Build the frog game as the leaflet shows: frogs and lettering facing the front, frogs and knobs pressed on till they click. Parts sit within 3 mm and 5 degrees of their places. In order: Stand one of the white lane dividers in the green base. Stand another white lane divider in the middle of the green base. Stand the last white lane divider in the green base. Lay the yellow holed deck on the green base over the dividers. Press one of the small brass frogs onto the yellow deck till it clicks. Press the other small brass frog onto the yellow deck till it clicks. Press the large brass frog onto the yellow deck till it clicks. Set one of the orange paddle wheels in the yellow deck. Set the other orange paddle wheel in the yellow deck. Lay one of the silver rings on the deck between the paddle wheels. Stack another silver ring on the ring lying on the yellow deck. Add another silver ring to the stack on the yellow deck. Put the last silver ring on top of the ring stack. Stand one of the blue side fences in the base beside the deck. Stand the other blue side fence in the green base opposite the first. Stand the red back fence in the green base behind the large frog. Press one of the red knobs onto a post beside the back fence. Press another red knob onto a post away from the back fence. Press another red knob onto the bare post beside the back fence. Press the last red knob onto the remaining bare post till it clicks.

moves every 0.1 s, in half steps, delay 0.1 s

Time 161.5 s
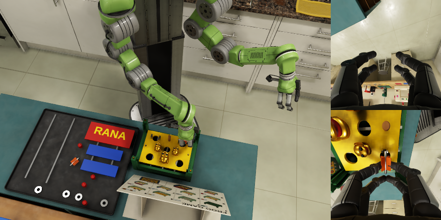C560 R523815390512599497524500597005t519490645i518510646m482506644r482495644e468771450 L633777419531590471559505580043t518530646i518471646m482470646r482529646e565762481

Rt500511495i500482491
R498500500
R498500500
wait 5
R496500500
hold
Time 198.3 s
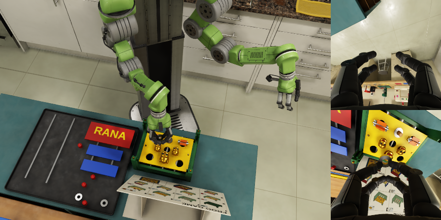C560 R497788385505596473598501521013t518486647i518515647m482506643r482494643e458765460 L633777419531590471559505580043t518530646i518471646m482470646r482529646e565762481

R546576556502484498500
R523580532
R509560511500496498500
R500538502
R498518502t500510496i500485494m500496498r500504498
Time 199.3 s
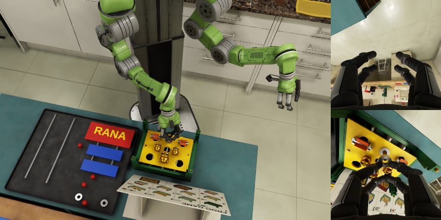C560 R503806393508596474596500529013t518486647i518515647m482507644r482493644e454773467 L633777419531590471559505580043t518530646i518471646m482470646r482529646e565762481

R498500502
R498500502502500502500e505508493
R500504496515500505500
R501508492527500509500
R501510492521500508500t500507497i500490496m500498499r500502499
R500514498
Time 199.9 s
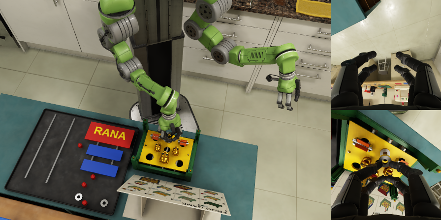C560 R504807392504599486596500529013t518486647i518515647m482507644r482493644e459771459 L633777419531590471559505580043t518530646i518471646m482470646r482529646e566762480

R498516502i500491496m500499499r500501499
R498514504500500498500
hold
hold
hold
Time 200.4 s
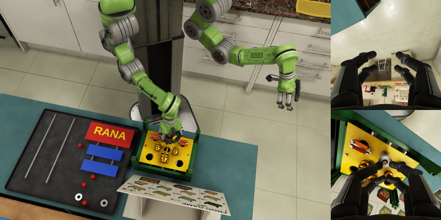C560 R504810392504599487596500529013t518486647i518515647m482507644r482493643e459772460 L633777419531590471559505580043t518530646i518471646m482470646r482529646e566763481

R498500500
R498502502t500506498i500491497r500501500
R498514502t500500498i500497498m500506501r500494501
R498528502t500489500i500510500m500518503r500483503
R498530502t500481500i500518500m500525503r500475503
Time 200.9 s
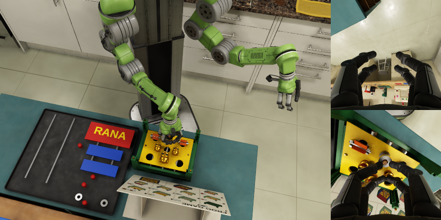C560 R504813392504599487596500529014t518485646i518515646m482509644r482490644e459774460 L633777419531590471559505580043t518530646i518471646m482470646r482529646e566763481

R498524500i500519501m500522502r500479502
R498512500t500490500
R498498502m500506500
R496470502500502500500
R492442499500504500500
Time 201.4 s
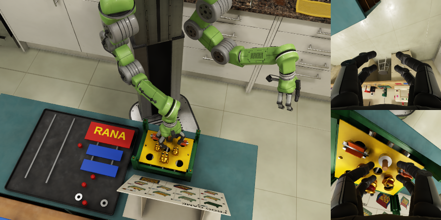C560 R504816392504599487596500529051t518466647i518533647m482534647r482467647e459774460 L633777418531590471559505580043t518530646i518471646m482470646r482529646e566763481

R475418489500512500500r500499500
R453408475500524500500
R423428460500540500500
R400460446500552502500
R387490439500558502500
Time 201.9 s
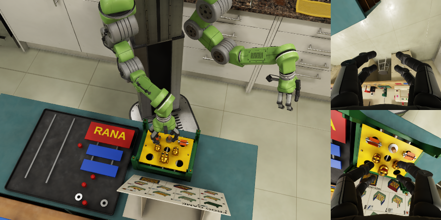C560 R491797385501599486600499506051t518466647i518534647m482534647r482466647e459766456 L633777419531590471559505580043t518530646i518471646m482470646r482529646e566763481

R385506437500560502500
R383514440500560502500
R385514437498560500500
R385516437498560502500
R383516438498560502500
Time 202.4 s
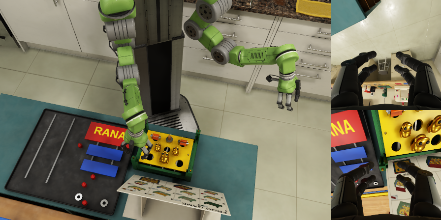C560 R460799368494599488588500453051t518466647i518534647m482534647r482466647e455767444 L633777419531590471559505580043t518530646i518471646m482470646r482529646e566763481

R383514440498560502500
R385514437498560502500
R385516437498560502500
R385516437498558500500
R385514437498558500500
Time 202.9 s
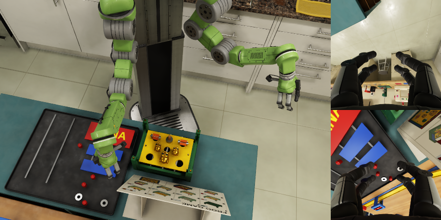C560 R430803352489599494550501414051t518466647i518534647m482534647r482466647e446767426 L633777418531590471559505580043t518530646i518471646m482470646r482529646e566763481

R385516437498560502500
R389530441498558502500
R398550446498552502500
R421576458496540502500
R447594471496528502500e473482469 Le502502498
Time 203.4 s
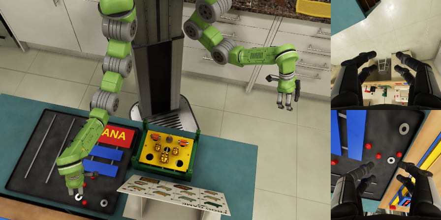C560 R401813337487599502502502400051t518466647i518534647m482534647r482466647e432760408 L632777418531590471559505580043t518530646i518471646m482470646r482529646e565763481

R474586487496516502500
R493564495
R502536500496500500500
R502516502
hold
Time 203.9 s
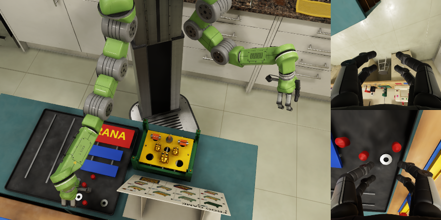C560 R395830334486599502492501400051t518466647i518534647m482534647r482466647e430759405 L632777418531590471559505580043t518530646i518471646m482470646r482529646e566763481

R502502502
hold
hold
hold
R500506502t500506500i500494500m500494500r500506500
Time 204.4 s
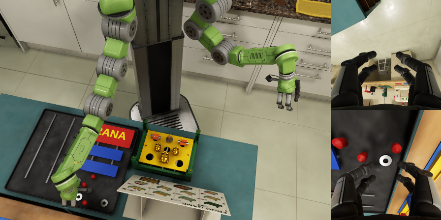C560 R395831333486599501492500400051t518466647i518534647m482534647r482466647e430759405 L632777418531590471559505580043t518530646i518471646m482470646r482529646e566763481

R500514502t500511500i500489500m500489500r500511500
R502514502t500512500i500488500m500488500r500512500
R500510502t500512500i500488500m500488500r500512500
R500506502t500512500i500488500m500488500r500512500
R500504502t500508500
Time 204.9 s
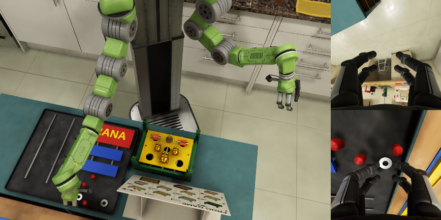C560 R395834333486599501492500400020t518483647i518519647m482519647r482481647e430759404 L632777418531590471559505580043t518530646i518471646m482470646r482529646e566763481

R502502502t500504499i500493498m500494498r500506498
Rt500507497i500489496m500490496r500510496
Rt500508497i500488495m500490496r500510496
Rt500509497i500487495m500491497r500509497
Rt500510496i500486494m500494498r500506498
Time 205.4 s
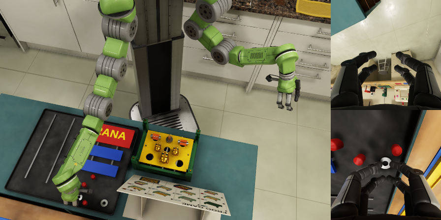C560 R395834333486599501492500400015t518485647i518516647m482507643r482493643e430759404 L632777419531590471559505580043t518530646i518471646m482470646r482529646e566763480

Rt500511496i500484494m500494498r500505498
Rt500512495i500483493m500493497r500506497
R501498506i500482492m500492496r500508496
R503476506t500514495i500480492m500492496r500509496
R505444506498496502500t500512495i500482493m500493497r500507497
R519412512498490502500t500510496i500485494m500495498r500505498
R539396524500482500500t500512495i500483493m500494497r500507497
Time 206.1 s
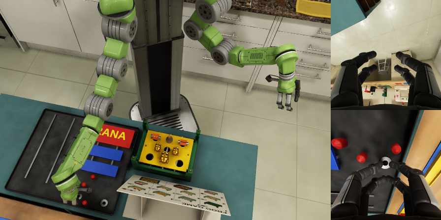C560 R396827334486599500494499400013t518486647i518515647m482506643r482494643e432761408 L632777418531590471559505580043t518530646i518471646m482470646r482529646e566763481

R564402538502468500500t500513494i500481492m500491496r500509496
R588422551502456500500t500514494i500480491m500491495r500510495
R605448560502448500500
R611464563502442500500
R611472565502440500500
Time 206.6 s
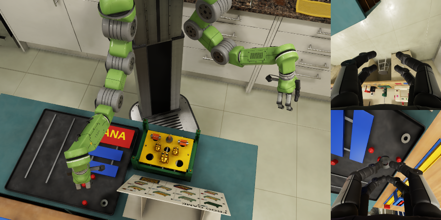C560 R417806345486599494530499405013t519486647i518515647m482506643r482494643e444768423 L632777419531590471559505580043t518530646i518471646m482470646r482529646e566763480

R611476565504442500500
R613478565504442500500
R613476565502442498500
R611476565502440498500
R611476565502440500500
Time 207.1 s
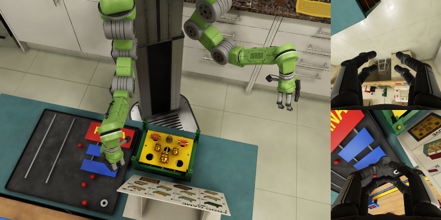C560 R447800361491599488575499434013t519486647i518515647m482506643r482494643e454769441 L633777419531590471559505580043t518530646i518471646m482470646r482529646e566763480

R613476565502440500500
R611478565504442500500
R611478563504442498500
R611478563502440498500
R611480565502440498500
